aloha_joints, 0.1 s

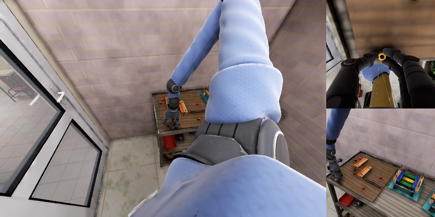R joints -40 128 -7 136 -32 -12 -84, 421 -479 37, 0 0 -100, -70 -72 0, 8, tips 0 -16 176, 15 15 178, -15 14 178. Torso joints 717. Base. Head -46 44. Camera 111 -67 736, 49 -51 -70, -72 -69 0
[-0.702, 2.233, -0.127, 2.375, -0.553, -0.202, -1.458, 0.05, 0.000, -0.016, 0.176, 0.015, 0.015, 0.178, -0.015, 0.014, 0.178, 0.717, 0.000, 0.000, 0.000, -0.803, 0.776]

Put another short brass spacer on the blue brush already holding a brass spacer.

[-0.644, 2.243, -0.164, 2.387, -0.556, -0.175, -1.464, 0.00, 0.000, -0.007, 0.173, 0.015, 0.008, 0.176, -0.015, 0.006, 0.176, 0.717, 0.000, 0.000, 0.000, -0.803, 0.776]
